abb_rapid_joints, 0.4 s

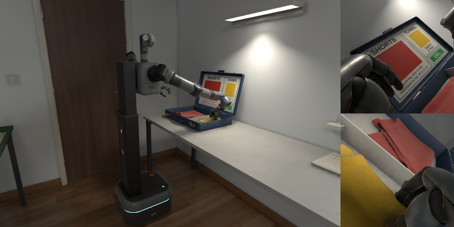R joints 53 32 -44 41 100 -76 -91, 632 -210 36, -1 6 -100, -5 100 6, 13, tips 17 34 123, 25 63 125, 6 64 124, -14 59 121. L joints -29 123 -26 132 81 50 -1, 438 310 215, 51 -40 -76, -60 47 -65, 40, tips 16 -18 124, 26 -75 125, 6 -75 125, -15 -76 121. Torso joints 729. Base. Camera -612 -1503 561, 50 83 -26, 86 -52 0
T_ROB_R: MoveAbsJ [52.7,31.8,-43.5,40.6,100.3,-76.0,-90.9], vmax, fine, tool0;
T_ROB_R: g_MoveTo 13.4;
T_ROB_R: Set_thumb [17.3,33.6,123.1];
T_ROB_R: Set_index [24.9,62.9,124.5];
T_ROB_R: Set_middle [5.6,64.1,124.5];
T_ROB_R: Set_ring [-13.7,59.2,121.2];
T_ROB_L: MoveAbsJ [-28.8,123.2,-25.8,131.7,80.8,50.0,-1.2], vmax, fine, tool0;
T_ROB_L: g_MoveTo 40.5;
T_ROB_L: Set_thumb [16.3,-18.2,123.6];
T_ROB_L: Set_index [26.1,-75.2,124.5];
T_ROB_L: Set_middle [5.6,-75.2,124.8];
T_ROB_L: Set_ring [-15.1,-75.5,121.2];
Set_torso [729.4];
Set_base [0.0,0.0,0.0];

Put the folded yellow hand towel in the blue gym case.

T_ROB_R: MoveAbsJ [52.4,32.4,-43.9,41.8,99.8,-75.8,-90.0], vmax, fine, tool0;
T_ROB_R: g_MoveTo 0.0;
T_ROB_R: Set_thumb [18.4,47.2,118.2];
T_ROB_R: Set_index [24.0,53.3,121.7];
T_ROB_R: Set_middle [5.6,60.2,122.8];
T_ROB_R: Set_ring [-13.7,58.0,121.1];
T_ROB_L: Set_thumb [16.4,-18.8,123.6];
T_ROB_L: Set_index [25.9,-75.2,124.5];
T_ROB_L: Set_middle [5.6,-74.8,124.7];
T_ROB_L: Set_ring [-14.9,-75.0,121.2];
